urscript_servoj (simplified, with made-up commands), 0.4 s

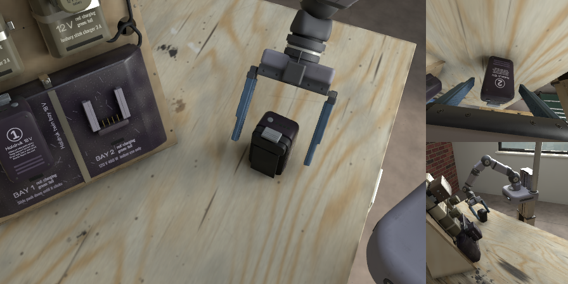R joints 11 49 98 36 70 -154, 403 87 928, -33 62 -71, -87 -49 -2, 128. Torso joints 870. Camera 41 528 1739, 44 -37 -82, -63 -78 1
servoj([0.1877, 0.8489, 1.7107, 0.6243, 1.2145, -2.6917])
rq_move(0)
set_torso([0.870])

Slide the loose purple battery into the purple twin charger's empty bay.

servoj([0.2802, 0.8561, 1.6245, 0.6006, 1.2878, -2.6239])
